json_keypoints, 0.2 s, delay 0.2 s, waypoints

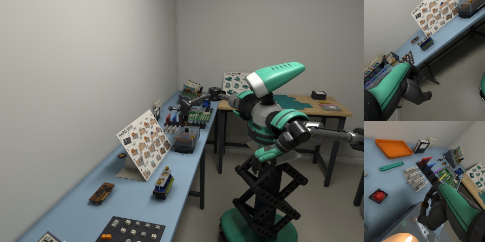R 442 -419 109, 0 0 -100, -10 -99 0, 8, tips 18 31 106, 18 63 107, 6 45 63, -10 43 56, -22 42 51. L 330 402 224, -1 0 -100, -87 50 1, 21, tips 15 -22 125, 15 -72 126, 7 -43 74, -10 -40 66, -21 -39 60. Base. Camera 834 1079 762, -24 -90 -37, -96 26 -2
{"right": {"points": [441.8, -419.1, 229.1, 443.4, -405.1, 109.1, 440.5, -432.9, 109.1], "thumb": [18.0, 30.7, 106.2], "index": [18.4, 62.7, 107.3], "middle": [6.2, 44.7, 62.6], "ring": [-10.5, 43.0, 56.2], "little": [-21.9, 42.1, 51.0]}, "left": {"points": [330.7, 402.9, 343.9, 312.0, 412.6, 224.0, 347.3, 392.2, 223.8], "thumb": [14.6, -21.9, 124.8], "index": [15.1, -72.1, 125.9], "middle": [6.6, -43.3, 73.8], "ring": [-10.1, -40.4, 66.3], "little": [-21.0, -39.3, 59.6]}, "base": [0.0, 0.0, 0.000]}

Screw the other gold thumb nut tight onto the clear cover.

{"right": {"points": [442.8, -418.1, 229.8, 444.9, -408.4, 109.8, 439.0, -427.6, 109.8], "thumb": [18.8, 33.5, 104.6], "index": [19.2, 57.2, 105.1], "middle": [6.2, 44.8, 62.5], "ring": [-9.8, 42.4, 56.0], "little": [-21.5, 42.1, 50.9]}, "left": {"points": [331.0, 403.4, 343.8, 312.4, 413.0, 223.9, 347.6, 392.6, 223.7], "thumb": [14.7, -21.6, 124.8], "index": [15.0, -71.9, 125.9], "middle": [6.5, -43.3, 73.9], "ring": [-10.1, -40.5, 66.4], "little": [-21.1, -38.9, 59.3]}, "base": [0.1, -0.2, 0.000]}
